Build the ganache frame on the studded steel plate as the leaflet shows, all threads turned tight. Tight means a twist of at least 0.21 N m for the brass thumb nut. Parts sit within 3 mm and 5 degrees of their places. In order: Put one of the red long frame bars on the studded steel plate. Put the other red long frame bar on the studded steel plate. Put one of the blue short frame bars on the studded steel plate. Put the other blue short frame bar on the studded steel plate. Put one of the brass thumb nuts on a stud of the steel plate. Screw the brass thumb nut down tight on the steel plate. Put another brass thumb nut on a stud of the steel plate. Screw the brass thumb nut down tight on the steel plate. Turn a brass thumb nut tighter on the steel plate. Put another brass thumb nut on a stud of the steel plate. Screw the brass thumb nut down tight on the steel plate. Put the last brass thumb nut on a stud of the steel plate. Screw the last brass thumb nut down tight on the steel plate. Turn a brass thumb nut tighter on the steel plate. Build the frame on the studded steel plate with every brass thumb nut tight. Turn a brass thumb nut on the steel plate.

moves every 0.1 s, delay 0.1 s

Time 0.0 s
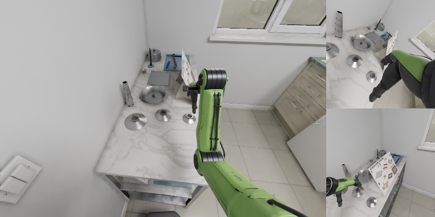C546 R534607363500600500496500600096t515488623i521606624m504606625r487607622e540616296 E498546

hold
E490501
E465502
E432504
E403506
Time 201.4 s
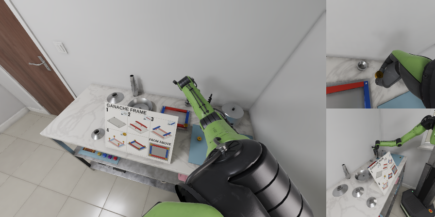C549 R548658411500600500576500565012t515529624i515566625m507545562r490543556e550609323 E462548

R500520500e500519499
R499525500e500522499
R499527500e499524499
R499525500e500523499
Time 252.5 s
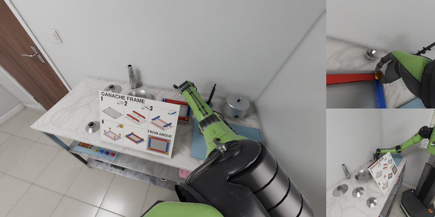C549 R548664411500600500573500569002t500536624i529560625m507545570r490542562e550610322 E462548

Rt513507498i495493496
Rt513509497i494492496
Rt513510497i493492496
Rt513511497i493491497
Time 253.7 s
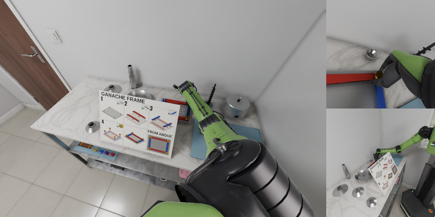C549 R548664411500600500573500569017t517526625i515571625m507545570r490542562e550610322 E462548

Rt483507500i516494500
Rt488509500i511492500
Rt497510499i503491499
Rt506512499i496488498
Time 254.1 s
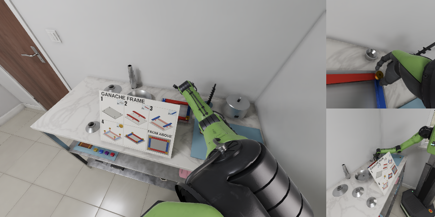C549 R548664411500600500573500569008t499532625i531565625m507545570r490542562e550610322 E462548

Rt510513498i493487496
Rt511508499i494491497
Rt511508499
Rt512508498i494492497
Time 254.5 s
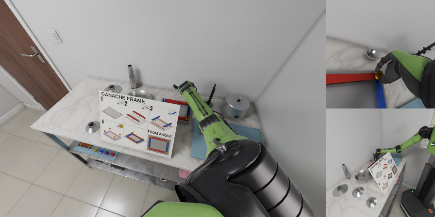C549 R548665411500600500573500569003t501535625i528561625m507545570r490542562e550610322 E462548

Rt513508498i494492497
Rt513509497i493492496
Rt514510497i493491496
Rt514511496i493490496
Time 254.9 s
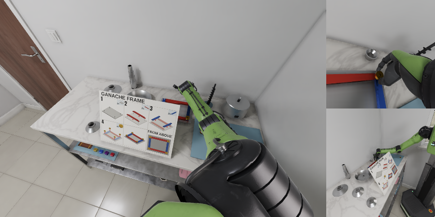C549 R548665411500600500572500569007t505532624i524564625m507545570r490542562e550610322 E462548

Ri494489497
Rt512513496
Rt508511497i499490497
Rt506504499i499497499
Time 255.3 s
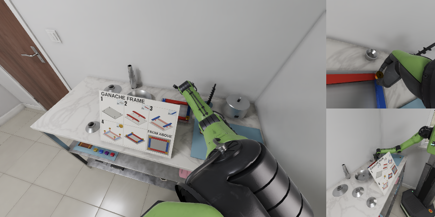C549 R548665411500600500572500569011t511529624i516566625m507545570r490542562e550610322 E462548

Rt506497500i499504500
Rt506496500i498505500
Ri499504500
Rt500498500
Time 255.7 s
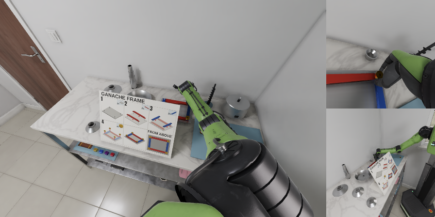C549 R548664411500600500572500569016t517526624i514570625m507545570r490542562e550610322 E462548

Ri501501500
Rt499500500i500499500
Rt499499500i500499500m500500501
Rt498498500i500499500m499500502r500498503
Rr500498504
hold
Rt500495501i501504501m500500504
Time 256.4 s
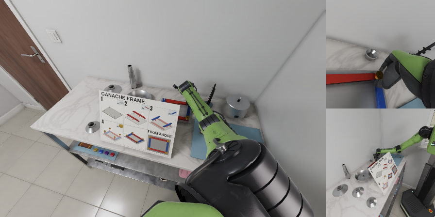C549 R548664411500600500573500569019t515524624i515571625m506545571r490540565e550610322 E462548

Rt500485502i501513502m499505526
Rt500473500i504523501m498528547
Rt500471498i505527498m499552547
Rt500479497i507521497m500551528
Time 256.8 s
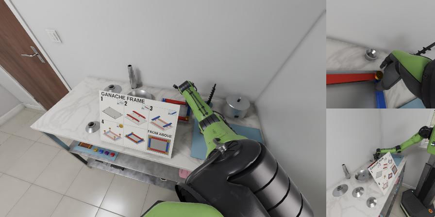C549 R548664411500600500573500569053t515505626i517589627m505557608r490540566e550610322 E462548

Rt500489498m501533508
Rt500495499i503505499m502516500
Rm501509500
Rt500507501i501495501m501496500
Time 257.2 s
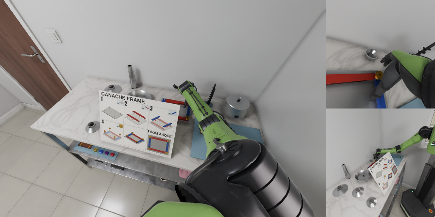C549 R548664411500600500573500569096t515488623i523605624m506602625r490540566e550610322 E462548

Rt500511501i500485501m500487500
R500500500t500513501i500485501m500488500
R500501500t500512500i500488500m500488500
Rt500512500i500489500m500488500
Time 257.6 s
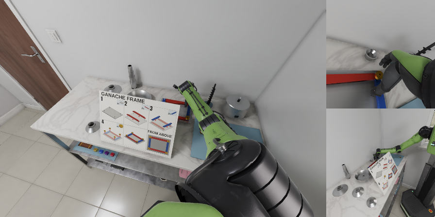C549 R548665411500600500573500569076t515500624i523591626m506592625r490540566e550610322 E462548

Rt500513500i500489500m500488500
Rt500513500i500489500m500488500
R501500500500499500500t500511500i500489500m500490500
Rt500509500i500495500m500495500
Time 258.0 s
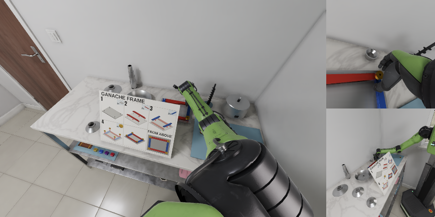C549 R548665411500600500572500569048t515515624i524578626m506577625r490540566e550610322 E462548

Rt500502500i500496500m500496500
Rt500503500i500498500
R500500500500499500500i500497500m500497500
Ri500499500m500499500
hold
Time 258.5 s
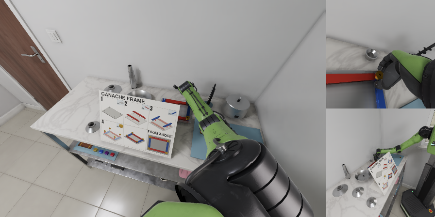C549 R548665411500600500572500570036t515521624i523572626m506572625r490540566e550610322 E462548

R500500499500499500500m500501500
hold
R500500500500499500500
R500499500500499500500
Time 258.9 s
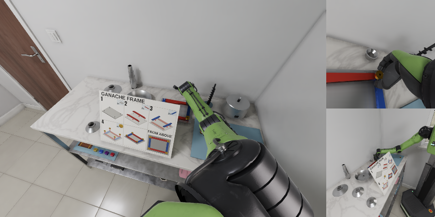C549 R548665411501600500571500570035t515522624i523572626m506572625r490540566e550610322 E462548

R499499500500499500500
R499500500500499500500
hold
R500500500
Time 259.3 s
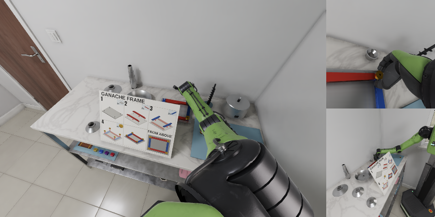C549 R548665411501600500570499571035t515522624i523572626m506572625r490540566e550610321 E462548

hold
Rt500504500i500496500m500497500
Rt500505500i500494500m500495500
Rt500505500i500494500
Rt500505500i500494500m500495500
Rt500499500i500494500m500495500
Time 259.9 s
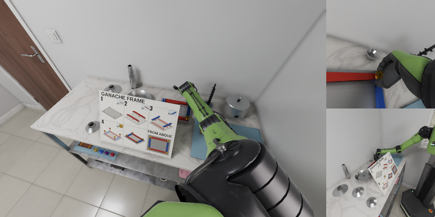C549 R548665411501600500570499571026t515526624i524566626m506568625r490540566e550610321 E462548

Rt500499500i500499500m500495500
Rt500502500i500497500m500499500
Rt501515497i499493498m500496498r500500499
Rt502527492i498487496m500491496r500500497
Rt502526491i498487495m500490495
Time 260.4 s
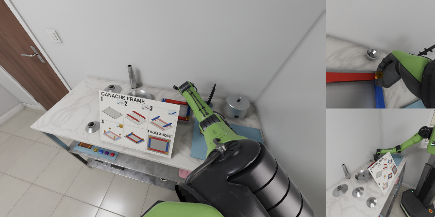C549 R548665411501600500570499571022t515527625i524564626m506564625r490540565e550610322 E462548

Rt503526491i498485495m500488495r500500497
Rr500500497
hold
Rr500500497
hold
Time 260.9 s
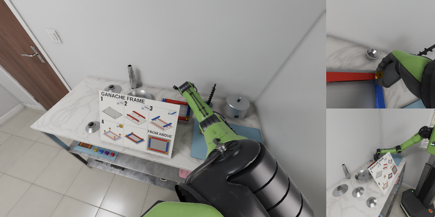C549 R548665411501600500570499571020t514529624i525563626m507564625r490540561e550610321 E462548

Rt504525491r500501497
R500499500500503501500
R501499500500507502500
R501499500500509503500t505525491r500501498
R501499499500509503500
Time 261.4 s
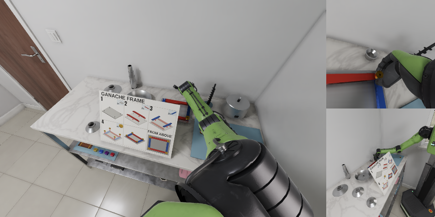C549 R548665411499600500573501568020t514528625i525563626m507564625r490541558e550610322 E462548

R501499499500508503500
R501499500499508503500
R501499500499508503500
R501499499500508503500t505529489i496485495m499487495r500501500
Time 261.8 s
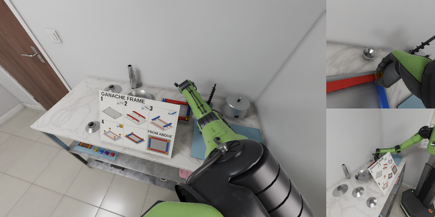C549 R548665411495600500581504558019t515528624i525562626m507563625r490542556e548609324 E462548

R501499499500508502500t506532487i496484494m498486494
R501499499500508503500t507535485i496482493m498484493
R501499499500508503500
R501499499500508502500
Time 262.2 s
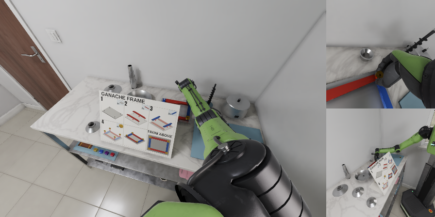C549 R548665411491600501587507548018t514529624i524562626m505563625r490543556e546607325 E462548

R501499498500508502500t509534485
R501499498500509503500
R501499499499509503500
R501499499499509503500
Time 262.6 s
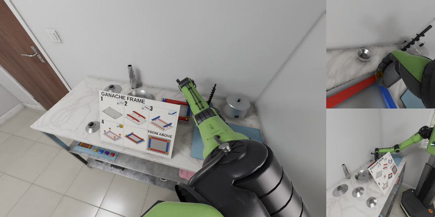C549 R548665411488599503592510538018t513529624i524562626m505563625r490543556e545606326 E462548

R501499498500509502500
R501499498500509502500
R501499498500509503500
R501499498500510503500
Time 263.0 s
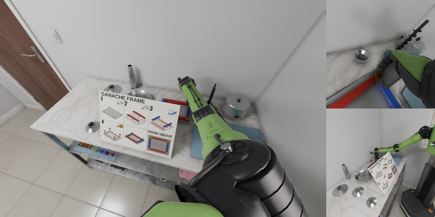C549 R548665411485599505596513526018t513529624i524562626m505563625r490543556e543604328 E462548

R501499499500507502500t511535485i496482493m501486494
hold
hold
Rt506521494i498490497m499492497
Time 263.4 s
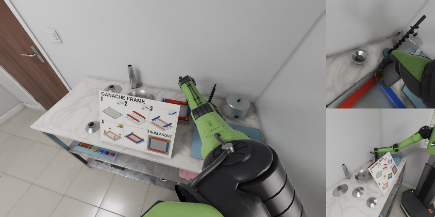C549 R549665411483598506597515518019t513528625i524562626m506563625r490543556e542602330 E462548

R500499499t500502500i500499500m499499500
Rt500499500i500501500m499501500
Rt500498500i500503500m500503500
Rt500498499i500504500m500504500
R499500500t501495499i500507499m500507500r500499502
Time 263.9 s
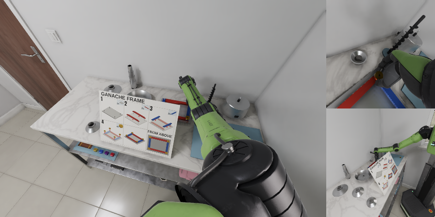C549 R549665411483598506597516517024t512525625i525564626m506565625r490543556e541602330 E462548

Rt502494499i499508499m500507500r500499505
R499500500t502496500i499505500m500504501r500497507
Rt502499500r500498506
Rt501501500m501500500r500499505
